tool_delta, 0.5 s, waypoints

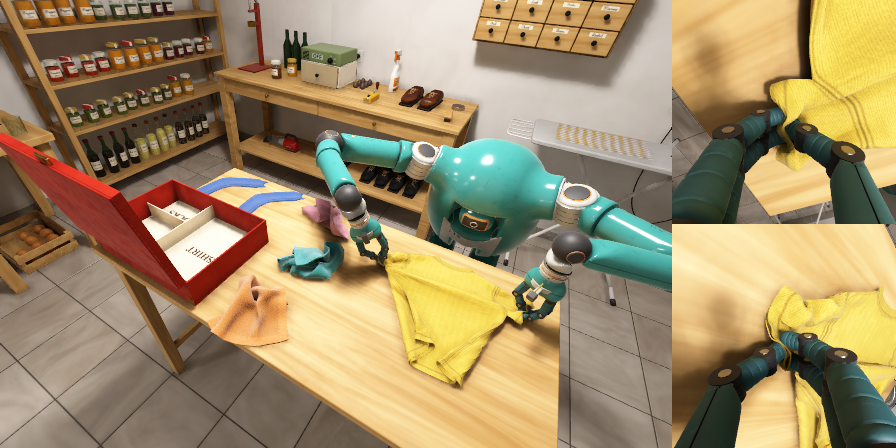R 163 675 684, 46 89 0, 89 -46 0, 0, tips 0 -5 146, 12 4 147, -12 4 148. L 539 684 505, 0 100 0, -57 0 82, 0, tips 0 8 146, 12 -4 148, -12 -4 147. Base. Camera 714, 3 63 78, 100 -5 0

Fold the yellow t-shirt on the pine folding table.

R501496503498500500500t500529482i500477487m500476486 L500499502t500472483i500525486m500521488
